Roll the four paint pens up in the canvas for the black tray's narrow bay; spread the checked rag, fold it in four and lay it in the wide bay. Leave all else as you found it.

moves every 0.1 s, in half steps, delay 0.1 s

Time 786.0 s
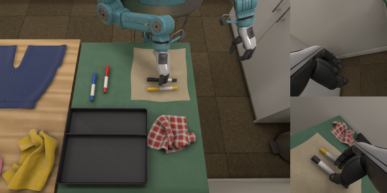C567 R519663342500600500502500400025t515527625i521567626m504567626e462636409 L602657367497600498441500580025t515473625i522434625m505433626e601633456

R425468502502442501500t500490500i500509500e375482471
R411482501502436501500e369474493
R407492501500436500500
R404498502500436500500
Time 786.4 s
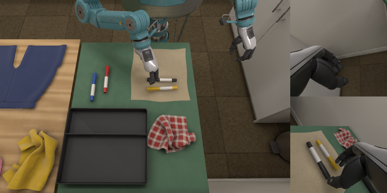C567 R503658342500600500542500409044t515517625i521576626m504577626e440633405 L602657367497600498441500581025t515473625i522434625m505433626e601633456

R404500502503436499500
R405502500503436499500
R403500499501436498500
R402500498501438498500
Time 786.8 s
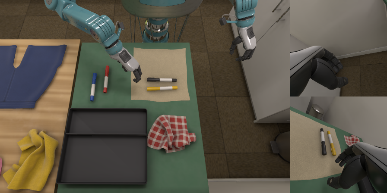C567 R483658343499600500579501439045t515517625i521577626m504577626e414620405 L602657367497600498441500580025t515473625i522434625m505433626e601633456

R402502498501438498500
R403506499502438501500
R420512499500444500500
R445520498501456498500
